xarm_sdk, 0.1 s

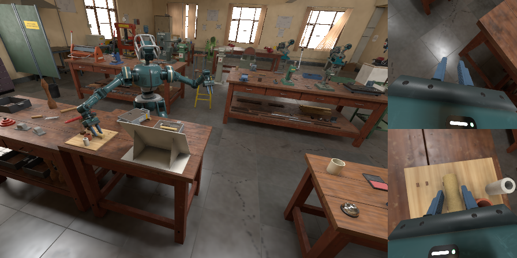R 620 -496 38, 50 34 -80, 77 -60 23, 43. L 412 534 196, 57 3 -82, 3 -100 -1, 27. Base. Camera 1896 -299 788, -78 36 -52, 38 92 6
right.set_servo_cartesian([619.8, -496.3, 38.3, 163.9, -33.8, 61.3])
right.set_gripper_position(330)
left.set_servo_cartesian([411.5, 533.9, 195.9, -179.3, -34.6, 1.6])
left.set_gripper_position(209)
base.move(0.0, 0.0, 0.0)

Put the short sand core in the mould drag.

right.set_servo_cartesian([620.0, -497.4, 36.7, 163.7, -33.7, 61.3])
left.set_servo_cartesian([411.3, 533.9, 196.0, -179.4, -34.6, 1.7])
